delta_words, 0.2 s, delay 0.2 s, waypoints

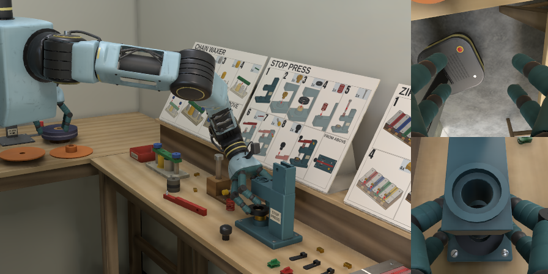R 141 561 1405, 38 69 -62, -85 0 -53, 27, tips 19 -23 130, 19 20 129, -19 32 131, -19 -32 131. L -480 493 1858, 0 100 1, 92 0 39, 62, tips 19 39 131, 19 -39 131, -19 -39 131, -19 40 131. Base. Camera 1432, 0 27 96, 100 -1 0

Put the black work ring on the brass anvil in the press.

R right 5 down 2 near 8 tipnear 1 open 1t500500500i500500500m500488498r500511498 L right 0 open 1t500500500i500500500m500500500r500500500 B500501500
